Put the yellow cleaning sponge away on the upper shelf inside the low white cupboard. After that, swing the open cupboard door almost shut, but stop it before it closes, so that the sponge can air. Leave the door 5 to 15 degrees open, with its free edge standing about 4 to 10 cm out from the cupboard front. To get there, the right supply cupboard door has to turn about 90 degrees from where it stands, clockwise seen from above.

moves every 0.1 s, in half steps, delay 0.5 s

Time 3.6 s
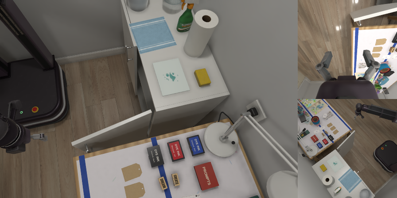C568 R413658274500600499597500524070e395609292

hold
R511500506497492499500
R526500514494478501500
R542500525489464500500
R556498532487452499500
R566498534485446500500
R569498535486446502500
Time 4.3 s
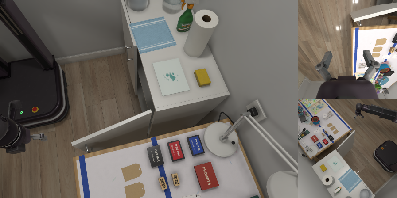C568 R413658274500600499597500525070e395609292

R569496537486446502500
R569496537483446501500
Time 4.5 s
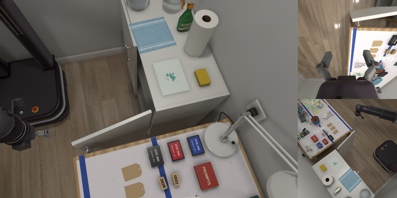C568 R417658276500600496594501535070e397609294

R570494538484448503500
R572494538485448505500
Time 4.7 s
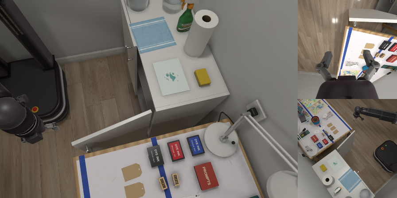C568 R423658280501600491585504553070e402609299

R574494537483446506500
R573492539482446504500
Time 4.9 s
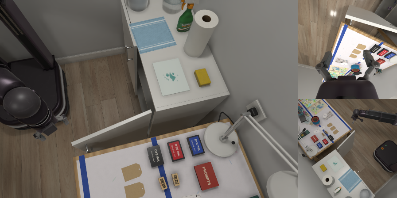C568 R431657284503599485572508569070e408609305

R574492541482448504500
R576490542481448506500
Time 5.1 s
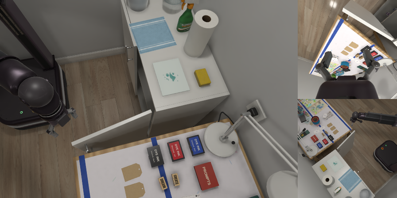C568 R439657288505598480556514582070e414609311

R578490541479448507500
R579490543480448509500
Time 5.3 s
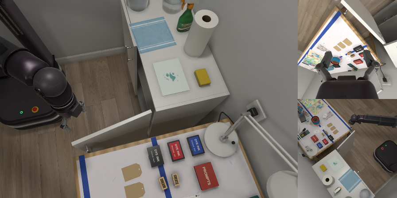C568 R447656292508597475538520590070e420609316

R577490544480448509500
R580488545479448507500
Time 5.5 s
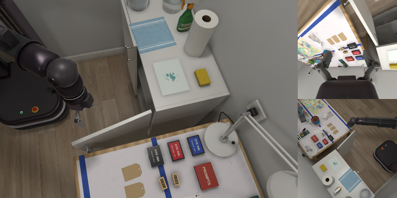C568 R455655297512595470518527594070e426609322

R581488547477450508500
R581488547478450510500
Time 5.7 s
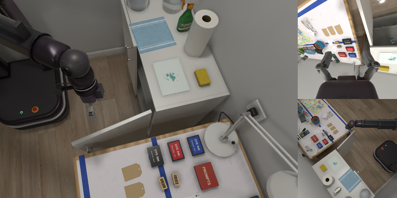C568 R464654301515593466498535594070e432609328

R581488549476450511500
R582486551474452510500
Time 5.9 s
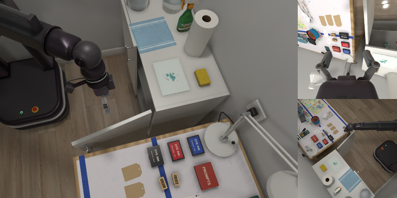C568 R473653307519590462478542588070e439609334

R583484552474452510500
R583486552475452512500
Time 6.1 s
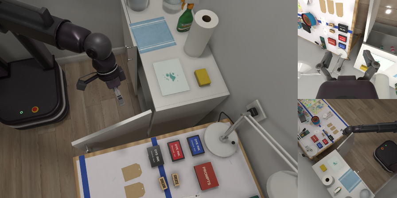C568 R482652312524588459460548578070e445609339

R584484554473452512500
R585484556472452511500
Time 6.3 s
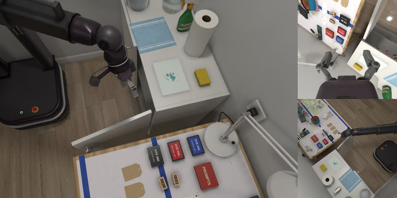C568 R491651317529585456444552564070e452609345

R586482558470452511500
R584482559470454511500
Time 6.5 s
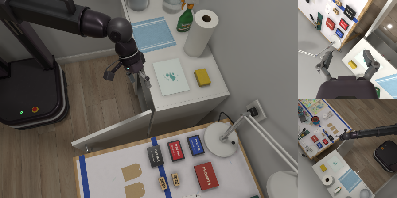C568 R500649323534582453431555547070e458609351

R585482560468456512500
R585482562468456512500
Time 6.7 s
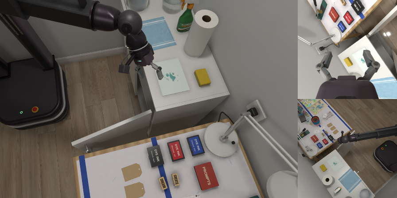C568 R509648329538579452421555528070e465609357

R585482560467456510500
R585480562466456511500
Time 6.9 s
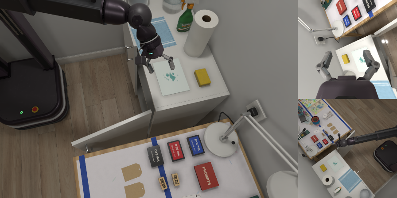C568 R519646335544575451416554507070e471609363

R584480565464458512500
R583482568464458512500
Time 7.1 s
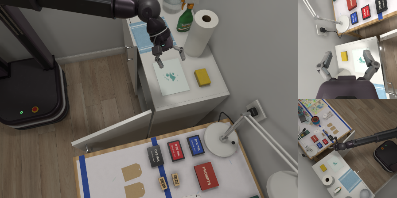C568 R528644342549571450414549485070e478609369

R579482563465462509500
R569482556468468508500
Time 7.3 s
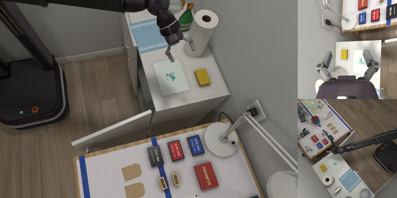C568 R538642349554567450416542465070e485609376

R556486547475474507500
R543490536480480505500
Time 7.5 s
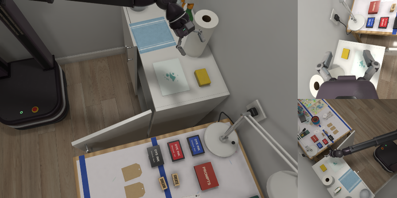C568 R547640356559563450422532447070e492609382

R528492523486486504500
R515496513492492501500
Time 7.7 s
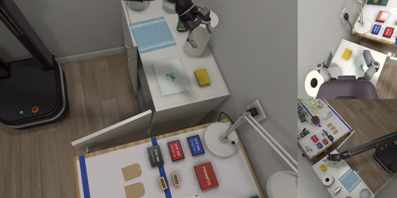C568 R556638364564559451430519431070e499609388

R507498506
hold
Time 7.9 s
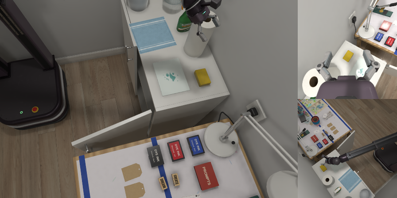C568 R564636370568556452438509422070e504609393

hold
hold
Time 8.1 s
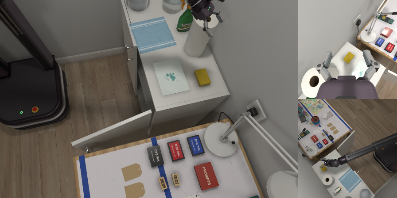C568 R568636373570554453443502418070e508609397

R500502500
R500508500
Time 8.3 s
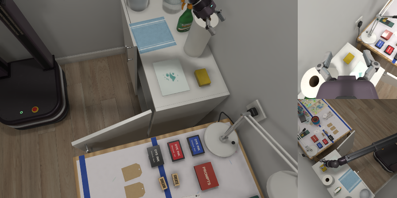C568 R569635374571553453445500416070e510609398

R500516500500498500500e499516498
R500524500e499524498
R499532498e500532500
R500540500e500538500
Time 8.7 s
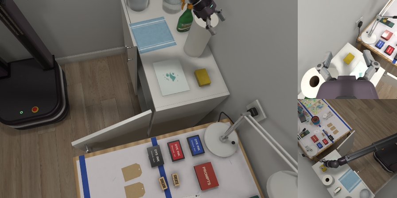C568 R569635374571553453445500417070e510609398

R500546500e502542499
R500552500e504544498
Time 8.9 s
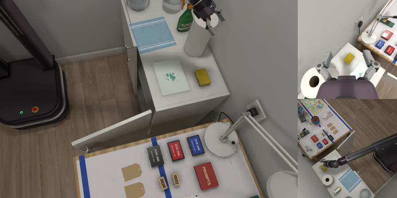C568 R569636374571553453445500417070e510610398

R500556500e504544498
R500554500e504542498
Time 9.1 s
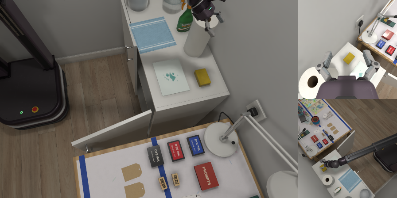C568 R569638374571553454446500416070e510613398

R499552498e502542499
R499550498e500542500
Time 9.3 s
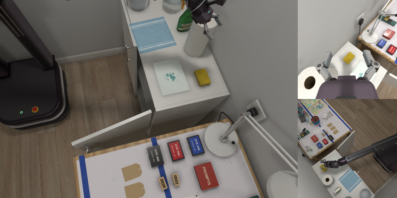C568 R569643374571553454446500416070e510617398

R500548500e500542500
R500548500e501542502
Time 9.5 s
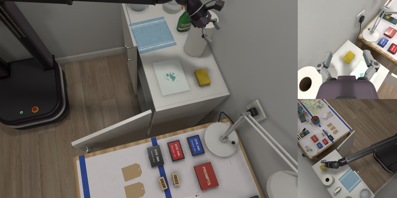C568 R569648374571554454446500416070e510622398

R500548500e501542502
R500550500e502542499
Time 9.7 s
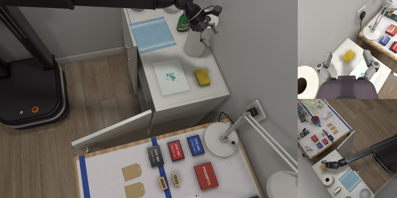C568 R569654375570555454446500416070e510627398

R500550500e502544499
R500550500e502542499
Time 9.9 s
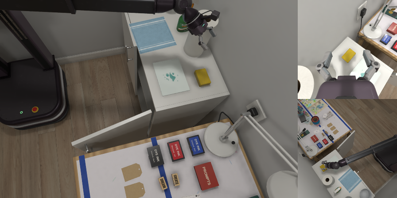C568 R569657374570555454446500416070e510632398

R500550500e502542499
R500550500e502542499
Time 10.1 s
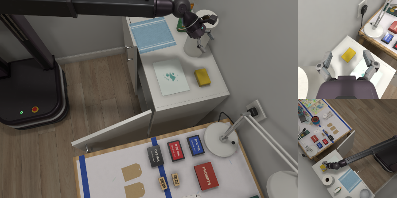C568 R569664374570554454446500416070e510637398

R500550500e502544499
R500550500e500544500
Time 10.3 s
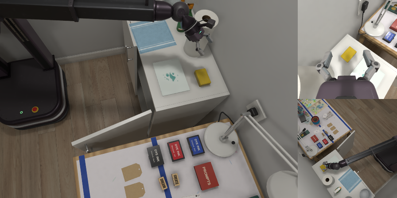C568 R569667374570554454446500416070e510642398

R500552500e502544499
R500550500e502542499
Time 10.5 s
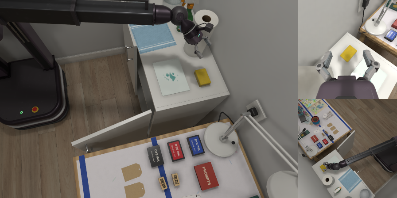C568 R569674374570554454446500416070e510647398

R499550498e502542499
R499548498e500544500
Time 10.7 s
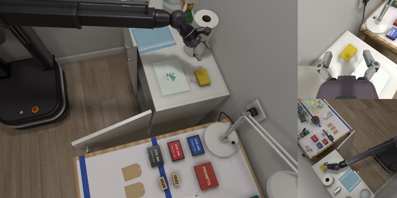C568 R569679374570555454446500416070e510652398

R500550500e502542499
R500550500e503542501
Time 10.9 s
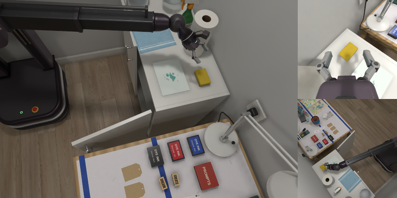C568 R569684374570555454446500416070e510657398

R500550500e503542501
R500548500e500542500
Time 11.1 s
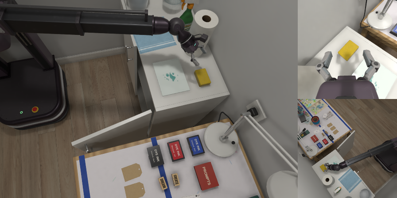C568 R569689375570555454446500416070e510662398

R500546500e500542500
R500542500e499544503
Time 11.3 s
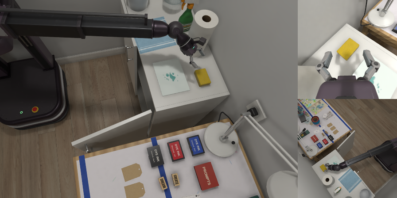C568 R569694374570554454446500416070e510667398

R500536500e499540503
R500526500e498528501
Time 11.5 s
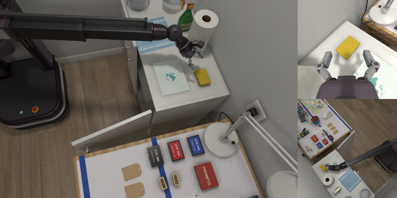C568 R569697374570555454446500416070e510672398

R500514500e500516500
hold
